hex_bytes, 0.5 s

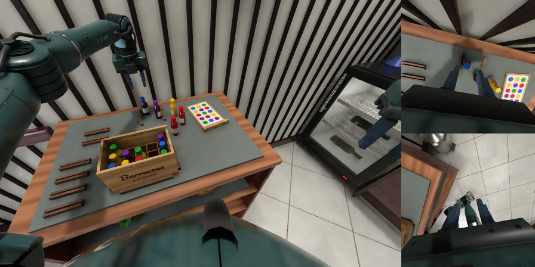R 361 233 194, 0 100 0, 86 0 -50, 40. L -261 301 590, -6 98 17, 94 0 34, 40. Base. Head 5 45. Camera 467, 0 71 71, 100 0 0

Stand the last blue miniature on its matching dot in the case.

800800800800800800A3777A7EEAD0800800800BD7800800800800800
